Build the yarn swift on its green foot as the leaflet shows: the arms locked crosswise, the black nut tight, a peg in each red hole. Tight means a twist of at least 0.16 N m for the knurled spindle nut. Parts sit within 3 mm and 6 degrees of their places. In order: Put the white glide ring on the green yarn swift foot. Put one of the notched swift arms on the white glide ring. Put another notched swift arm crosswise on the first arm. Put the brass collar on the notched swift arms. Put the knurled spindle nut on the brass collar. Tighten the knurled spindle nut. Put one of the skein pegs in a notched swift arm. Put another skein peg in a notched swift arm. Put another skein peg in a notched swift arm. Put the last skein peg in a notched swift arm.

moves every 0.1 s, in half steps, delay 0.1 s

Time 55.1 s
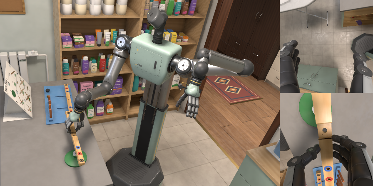C534 R437785545484598493410482461024t500478645i523520646m500520647r477520646e475755632 L590701520480591464470530591126t500576645i523426647m500426647r477426647e672650569

R543544474511498475500
R519536490503500486500
R504520500
hold
hold
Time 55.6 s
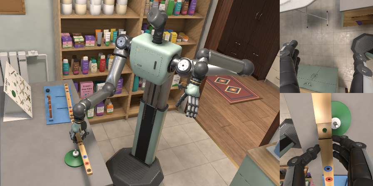C534 R446794539500600500408500460024t500478645i523520646m500520647r477520646e481751621 L589701520480591464470530591126t500576645i523426647m500426647r477426647e672650569

hold
R487502495498500500500
R471506489496498502500
R465508488
R469512491
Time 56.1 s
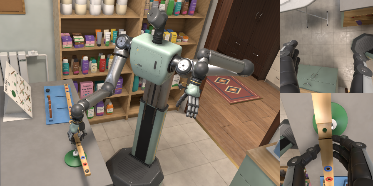C534 R441795537499600499409499459024t500478645i523520646m500520647r477520646e478749619 L589701520480591464470529591126t500576645i523426647m500426647r477426647e672650569

R483514494498500500500
R496514500
R502518504
R500522504
R500528502
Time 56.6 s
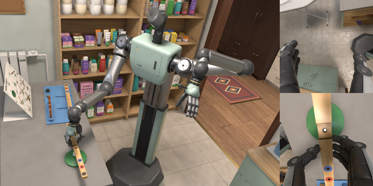C534 R439800535499600498409499459024t500478645i523520646m500520647r477520646e477748619 L590701520480591464470530591126t500576645i523426647m500426647r477426647e672650569

R500530502
R500530504
R500526504
R500514504
hold
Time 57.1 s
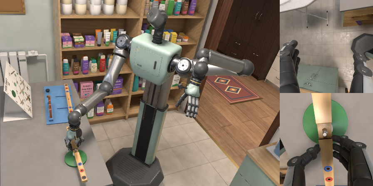C534 R439808535499600498409499459024t500478645i523520646m500520647r477520646e476748619 L589701520480591464470530591126t500576645i523426647m500426647r477426647e672650569

hold
Rt500517494i500491497m500490497r500490497
Rt500506498i500497499m500496499r500497499
Rt500499500i500501500m500501500r500501500
R500496502
Ri500501500m500501500r500501500
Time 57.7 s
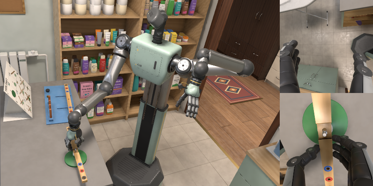C534 R439808536499600498409499459027t500476645i523521646m500521647r477521647e476748619 L589701520480591464470529591126t500576645i523426647m500426647r477426647e672650569

Rt500500499i500501500m500501500r500501500
Rt500498500i500503500m500503500r500503500
Rt500494500i500506500m500506500r500506500
Rt500494500i500505500
Rt500496500
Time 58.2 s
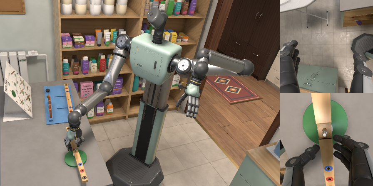C534 R439808535499600498409499459035t500473645i523526647m500526647r477526647e476748619 L589701520480591464470530591126t500576645i523426647m500426647r477426647e672650569

hold
R500494504
R500480504
R497458508496500504500
R490434521489502509500
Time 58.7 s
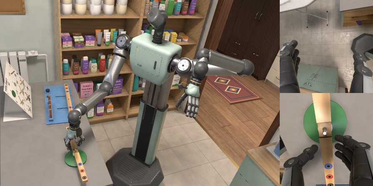C534 R438804536498600496409497459040t500471645i523528647m500528647r477528647e477749620 L589701520480591464470529591126t500576645i523426647m500426647r477426647e672650569

R478420540480502516500
R463422566471502523500
R454436588467502531500
R447452601468502533500
R442464607477502532500
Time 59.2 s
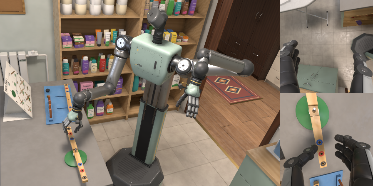C534 R429785553476593472412467465040t500471645i523528647m500528647r477528647e481762645 L589701521480591464470529591126t500576645i523426647m500426647r477426647e672650569

R440472612487504525500
R442480612496506518500
R446488613505506513500
R450492615509504511500
R453494616511506509500
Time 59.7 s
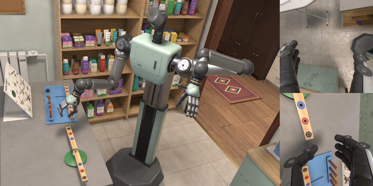C534 R414780580461587469418452470040t500471645i523528647m500528647r477528647e484765664 L589701520480591464470529591126t500576645i523426647m500426647r477426647e672650569

R457496622513506507500e529502531
R461498621513506505500
R465500623513506505500
R469502621513506505500
R473504622515508506500
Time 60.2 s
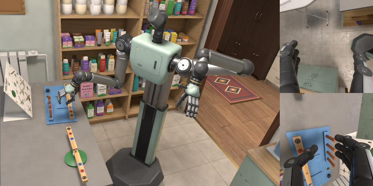C534 R403780613454587481419450468040t500471645i523528647m500528647r477528647e494766672 L589701520480591464470529591126t500576645i523426647m500426647r477426647e672650569

R477506624516508504500
R479508626516506502500
R481514625517506494500
R483518621518506486500
R483526623515506473500
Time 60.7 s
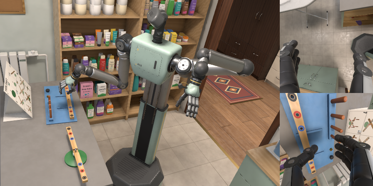C534 R397783647454589497417456466040t500470645i523528647m500528647r477528647e502766673 L589701521480591464470530591126t500576645i523426647m500426647r477426647e672650569

R485536619510504465500
R486550615505504456500
R487560603499502454500
R490568579496502459500
R492570553495502469500
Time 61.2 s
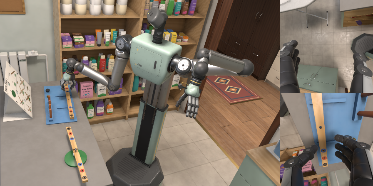C534 R394796677488599501406490467040t500470645i523528647m500528647r477528647e487765661 L589701520480591464470529591126t500576645i523426647m500426647r477426647e672650569

R497558530498500482500
R501540512
R502518502
R500504500500502500500
hold
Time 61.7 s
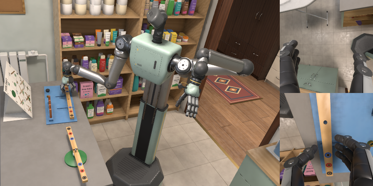C534 R394807682500600500405500467040t500470645i523528647m500528647r477528647e480764665 L589701520480591464470530591126t500576645i523426647m500426647r477426647e672650569

R500498502
R500502502
R500512502
R500524500
R500534500
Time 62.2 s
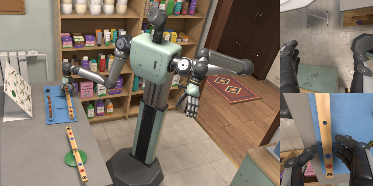C534 R394809682501600500405501468040t500470645i523528647m500528647r477528647e480764665 L589701520480591464470530591126t500576645i523426647m500426647r477426647e672650569

R500538500500498500500
R500530502
R502522502
hold
hold
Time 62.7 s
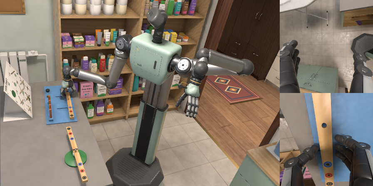C534 R394817682501600500406501467040t500470645i523528647m500528647r477528647e481765667 L589701520480591464470530591126t500576645i523426647m500426647r477426647e672650569

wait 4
R500500500
hold
hold
Rm500499499
Rt500504500i500496500m500495499r500496500
Rt500505500i500495500m500494500r500495500
Ri500495500r500495500
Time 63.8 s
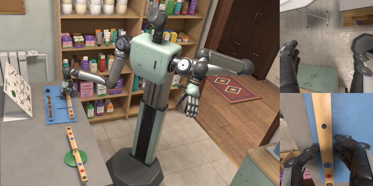C534 R394817682501600500406501467038t500471645i523527647m500527646r477528647e481765667 L589701520480591464470530591126t500576645i523426647m500426647r477426647e672650569

Rt500505500i500495500m500495500r500495500
Rt500505500i500495500m500495500r500495500
Rt500505500i500495500m500495500r500495500
Rt500499500i500499500m500500499r500498500
Rt500509497i500496498m500495498r500496498
Rt500518493i500491497m500491497r500492497
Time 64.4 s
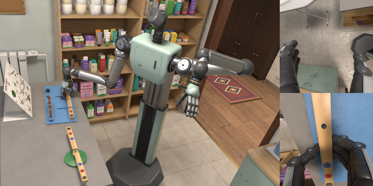C534 R393817682500600500406501467027t500476645i523521647m500521646r477520647e481765667 L589701520480591464470530591126t500576645i523426647m500426647r477426647e672650569

Rt500525490i500488496m500488496r500489496
R500488502t500523490m500488496r500489496
R500468502i500488496m500487496r500488496
R501444490497502506500
R503424474495506513500t500522491
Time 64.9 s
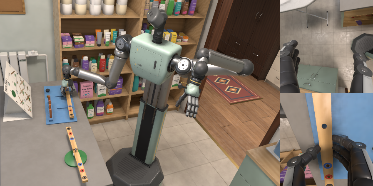C534 R393813681500600500406500467024t500478644i523520646m500520646r477520646e481765667 L589701521480591464470530591126t500576645i523426647m500426647r477426647e672650569

R504420444493514525500
R503428414490522537500
R503444398491524543500
R501456394494526542500
R501468396494526536500
